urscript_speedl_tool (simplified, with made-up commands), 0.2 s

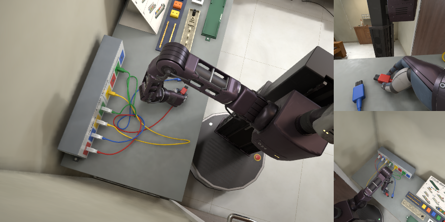R 140 1083 396, 40 73 55, 81 0 -59, 10, tips 13 24 105, 13 56 106, 5 36 63, -8 34 55, -18 33 50. Base. Camera 1915, 6 96 27, 100 -6 0

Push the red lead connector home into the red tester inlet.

speedl(in_tool([0.000, 0.000, 0.000, 0.00, 0.00, 0.00]), a=5)
rq_move(255)
set_thumb([0.005, 0.068, -0.028])
set_index([0.009, -0.065, -0.028])
set_middle([0.000, 0.000, -0.013])
set_ring([0.000, 0.000, -0.010])
set_little([-0.001, 0.000, -0.014])
set_base([0.000, 0.000, 0.00])
